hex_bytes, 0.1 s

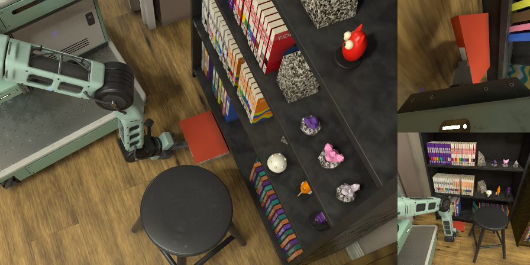R -47 1593 632, 73 62 29, 57 -79 23, 0. Camera 1610, 0 92 39, 100 0 0

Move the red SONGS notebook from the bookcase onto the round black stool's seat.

800800800800800800FFF
